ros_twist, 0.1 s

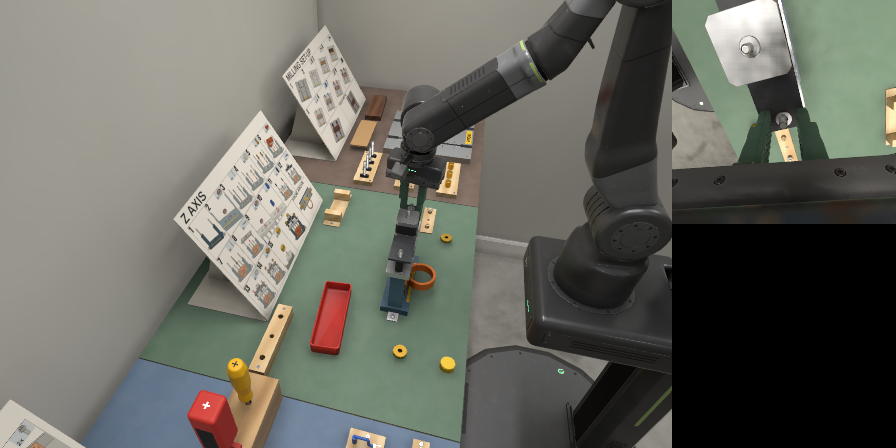R 444 -37 181, 0 -1 -100, 98 -18 0, 24. Base. Camera 388 728 811, 21 -71 -67, -96 -27 -2

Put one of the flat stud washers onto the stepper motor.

twist: {linear: {x: -0.003, y: -0.005, z: 0.059}, angular: {x: 0.00, y: 0.00, z: 0.00}}
gripper: {position: 0.024}
cmd_vel: {linear: {x: 0.000, y: 0.000}, angular: {z: 0.00}}
